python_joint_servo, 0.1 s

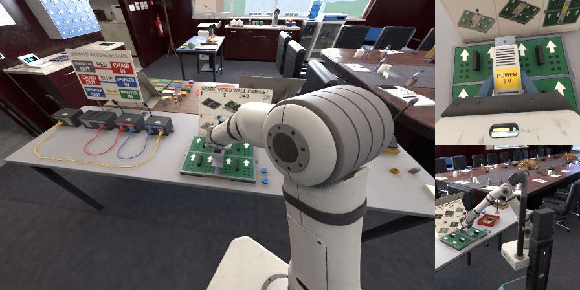R joints -60 24 112 -58 23 84, 423 473 893, 53 26 -81, 44 -90 0, 54. Torso joints 395. Base. Camera -9 195 1428, 58 39 -71, 56 -83 0
arm.servo_j([-1.039, 0.423, 1.953, -1.009, 0.393, 1.468])
arm.gripper.move(0.054)
torso.move(0.395)
base.move(0.000, 0.000, 0.000)

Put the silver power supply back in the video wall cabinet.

arm.servo_j([-1.035, 0.440, 1.971, -1.085, 0.376, 1.553])
arm.gripper.move(0.044)
